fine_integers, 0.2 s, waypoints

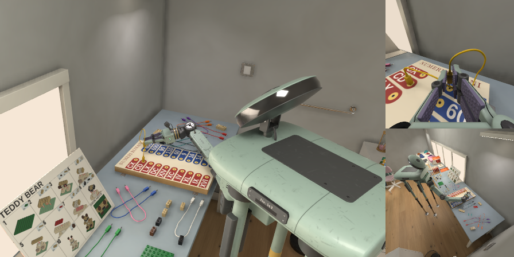R 950 -66 867, 42 87 -26, 90 -43 1, 11. Base. Camera -331 706 1749, 67 -57 -47, -61 -79 7
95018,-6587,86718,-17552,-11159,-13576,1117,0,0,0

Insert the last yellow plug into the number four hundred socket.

95030,-6516,86520,-17603,-11201,-13544,47,-9,2,0
